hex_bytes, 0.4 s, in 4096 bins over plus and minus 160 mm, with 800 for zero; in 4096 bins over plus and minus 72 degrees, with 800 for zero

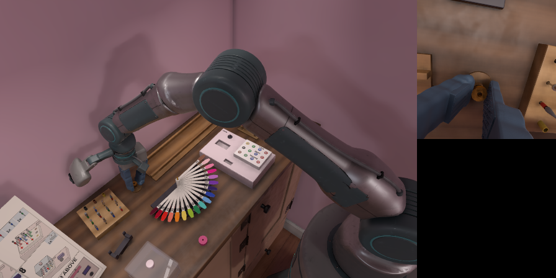R -292 743 510, -10 99 -8, -76 -12 -64, 17. Camera 768, -4 73 69, 100 6 0

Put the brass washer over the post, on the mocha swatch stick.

8DA7AE44D7FF7F782BD7B
